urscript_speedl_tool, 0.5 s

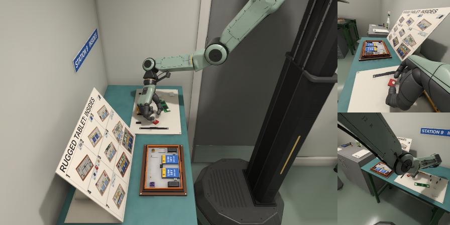R -45 739 917, 37 89 -25, -57 0 -82, 16, tips 22 32 129, 23 81 131, 7 52 90, -13 48 80. Camera 761, 2 61 79, 100 -3 0

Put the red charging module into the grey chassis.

speedl(in_tool([-0.003, 0.020, 0.040, 0.00, 0.00, 0.00]), a=5)
rq_move(220)
set_thumb([0.000, 0.000, 0.000])
set_index([0.000, 0.000, 0.000])
set_middle([0.000, 0.000, 0.000])
set_ring([0.000, 0.000, 0.000])
